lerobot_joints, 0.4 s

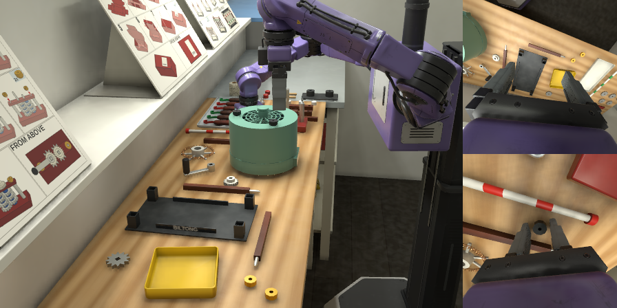R joints 99 44 69 94 70 89 90, 534 -208 16, 0 0 -100, -93 -37 0, 40. L joints 155 61 52 90 60 146 146, 443 385 352, 0 0 -100, 0 100 0, 94. Torso joints 727. Base. Camera 471 1472 704, 7 -91 -41, -100 -6 -3
{"right_j1.pos": 99.3, "right_j2.pos": 44.4, "right_j3.pos": 68.8, "right_j4.pos": 94.3, "right_j5.pos": 69.5, "right_j6.pos": 89.1, "right_j7.pos": 90.1, "right_grip.pos": 42, "left_j1.pos": 155.2, "left_j2.pos": 60.5, "left_j3.pos": 52.4, "left_j4.pos": 89.6, "left_j5.pos": 59.8, "left_j6.pos": 146.3, "left_j7.pos": 145.6, "left_grip.pos": 100, "t1.pos": 727.0, "forward.pos": 0.0, "left.pos": 0.0, "turn_left.pos": 0.0}

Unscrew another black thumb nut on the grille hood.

{"right_j1.pos": 104.0, "right_j2.pos": 43.7, "right_j3.pos": 70.1, "right_j4.pos": 94.6, "right_j5.pos": 70.9, "right_j6.pos": 94.8, "right_j7.pos": 93.3, "right_grip.pos": 42, "left_j1.pos": 155.3, "left_j2.pos": 60.6, "left_j3.pos": 52.4, "left_j4.pos": 89.6, "left_j5.pos": 59.8, "left_j6.pos": 146.3, "left_j7.pos": 145.5, "left_grip.pos": 100, "t1.pos": 727.0, "forward.pos": 0.0, "left.pos": 0.0, "turn_left.pos": 0.0}
